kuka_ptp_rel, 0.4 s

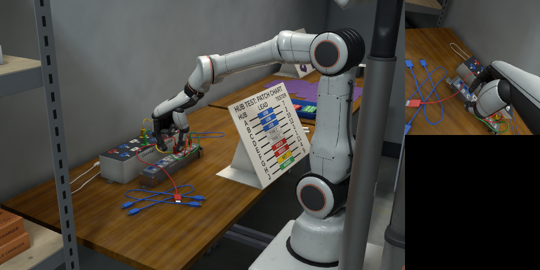R joints 11 -5 115 7 42 -49, 584 -46 1008, 0 -9 -100, 97 25 -2, 13, tips 21 42 177, 26 90 178, 6 62 106, -14 57 94, -31 56 85. Torso joints 434. Base. Camera -224 1035 1560, 50 -79 -36, -84 -54 1

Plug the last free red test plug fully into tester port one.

PTP_REL {A1 -2.51, A2 -0.19, A3 7.77, A4 12.38, A5 2.39, A6 -20.90}
GRIP(13.2)
SET_index({index_x 1.9, index_y 0.0, index_z -0.2})
SET_middle({middle_x -0.9, middle_y 0.2, middle_z 0.2})
